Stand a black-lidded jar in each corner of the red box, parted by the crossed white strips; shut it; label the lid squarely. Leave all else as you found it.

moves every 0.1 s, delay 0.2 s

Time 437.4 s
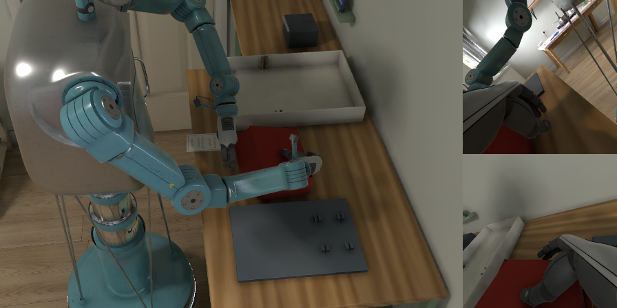C548 R551795519467546582591539515071t515503624i521589625m504589625e478753449 L499804519504598480483520597016t515469624i521438625m504438625e467725607

L506498501
R500501500500499501500 L510497502500500499500
R501500500500499503500 L513496502500500498500
R502499500499500507500 L513496502500500497500
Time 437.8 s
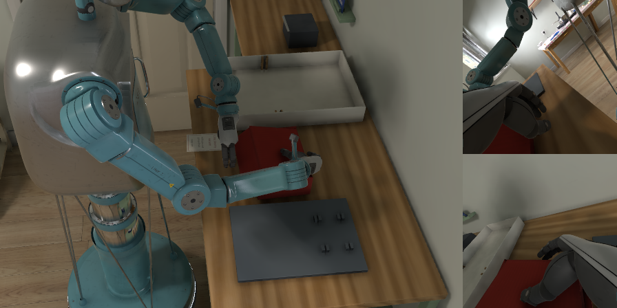C548 R551795519466546582591539515071t515504625i521589625m504589625e478753450 L501804520504598480484520597016t515469624i521438625m504438625e467726607

R503497500498501510500t497500500 L514494502500500496500
R504497500498500512500t498501500 L513493502500500496500
R505497500498500512500t500501500 L512491502501500497500
R505497501498500511500 L510490502501500498500m499499500
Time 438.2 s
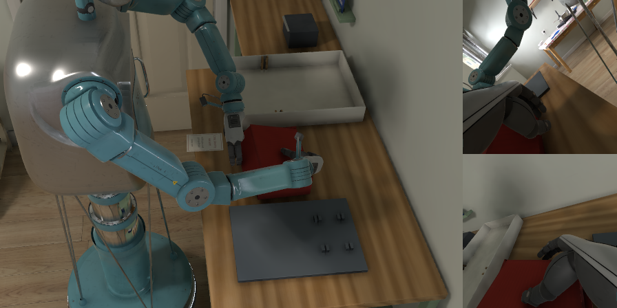C548 R551794519462543581586549514071t512503624i521589625m504589625e483749451 L506801521508598480485521597016t515469624i521438625m505438625e467725607

R503497501498500509500t503501500 L509489501
R503497501499500508500t503500500 L508489501500500498500
R503498500499500506500 L508490501e503491501
R502499500499500504500 L508491502500500497500
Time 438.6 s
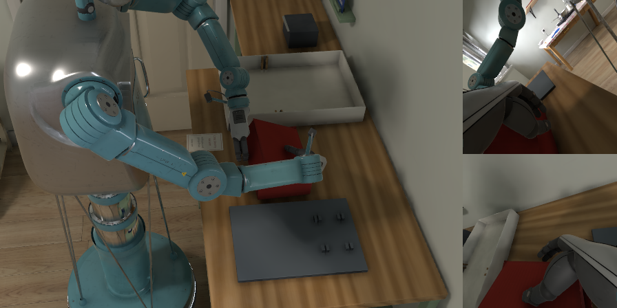C548 R553793520455539580577563513070t514505624i521589625m504589625e489742454 L510797521511598481486520597016t515469624i521438625m504438625e468723607

R501500500499500503500t501500500 L508492501500500497500
L508494501501500497500m500499501
L509495501501499498500
R500500500 L507497501500499498500m500500501
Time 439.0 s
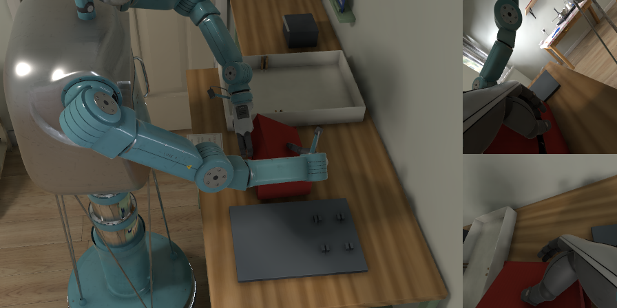C548 R553792520453537580574567512070t515504624i521589625m504589625e491738456 L513794522515597481487521597016t515469624i521438625m504438625e469720607

L505498501
L503499501500500499500
hold
Rt498500500 Lm500500499
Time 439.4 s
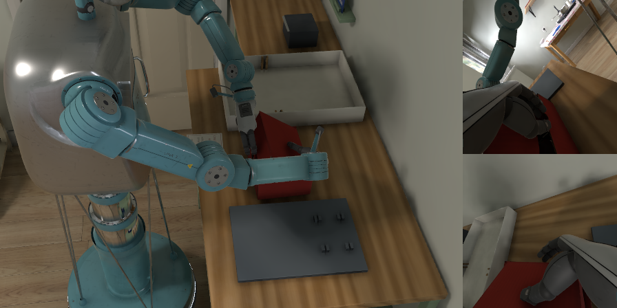C548 R553792520453537580573567512070t516504625i521589625m504589625e491738456 L516792522517597482486521597016t515469624i521438625m504437626e470719607

hold
Rt497500500
R499501500500500499500 L500500500
R499501500501500497500
R498502500501500495500
R496503500501500492500t496500499
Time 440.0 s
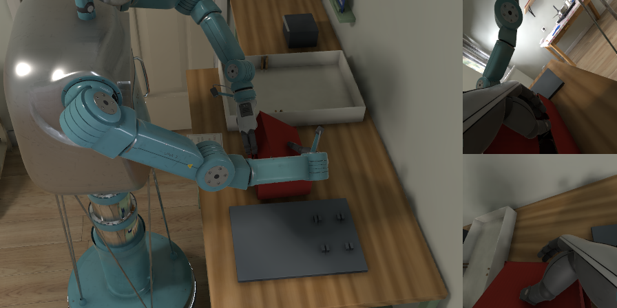C548 R553792520453537580574566512070t517504625i521589625m504589625e491739455 L516792522517597482487521597016t515469624i521438625m504438625e470719607

R495505499501500490500t495500499
R494506499501500488500t493500499 L501500500
R494506500501500487500t492500500 L501501500500500499500
R495505499502500487500t492500500
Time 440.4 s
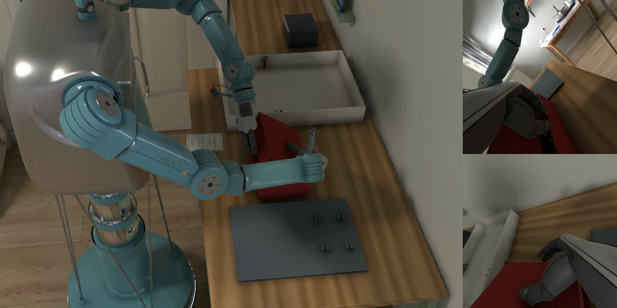C548 R552793519457541581581558514070t519504624i521589625m504589625e485746452 L516793522517597482487521597016t515469624i521438625m504438625e470719607

R496505499502500488500 L500501499500500499500
R496506499502500488500 L500500499
R495506499502500488500t492499500 L497497499500500501500
R495507499502500488500 L493494499500500502500m499500500
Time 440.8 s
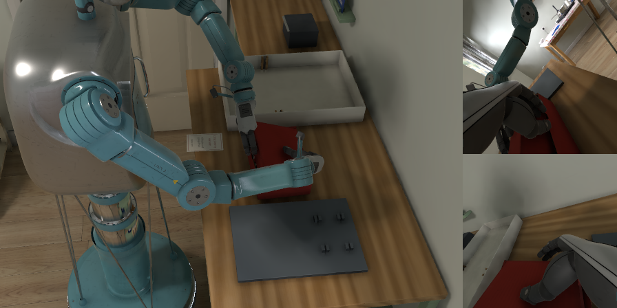C548 R551794519466545582590541515070t517505624i521589625m504589625e479752450 L515793522518597482487520597016t515469624i521438625m504438625e470720607

R495507499501500487500 L489490500499500504500
R496507499501500487500t492498499 L484487501499500506500
R497505499501500488500 L480483503499500507500
R497504499501500490500 L479480507499500507500m501500500
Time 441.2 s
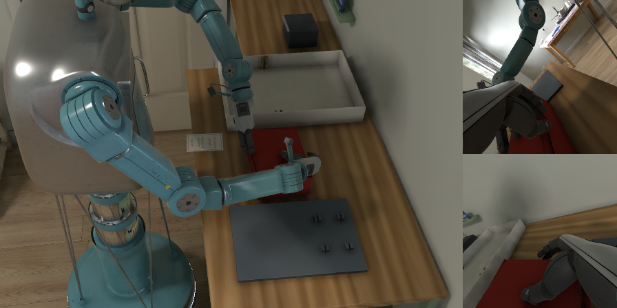C548 R550796519474548583596525515070t513505625i521589625m504589625e473756449 L511789522513597481486521597016t515469624i521438625m503438625e469717609

R498503499501500493500t496499499 L483480508499500507500
Re498502495 L488485507499500505500e495489510
R499504500500500498500t495499499 L494491504499500503500
L497497502
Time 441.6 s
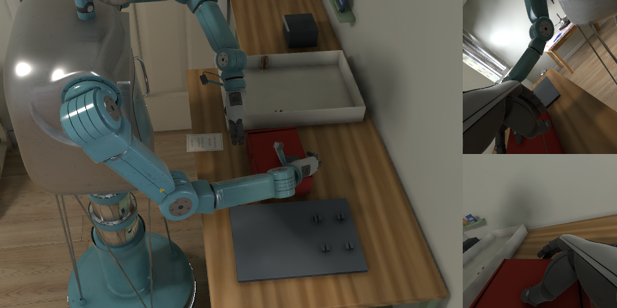C548 R550797519478549584597516516070t515504624i521589625m504589625e471757448 L504782524506598480484521597016t515469624i521438625m504438625e466712615

hold
Rt494500500
hold
hold
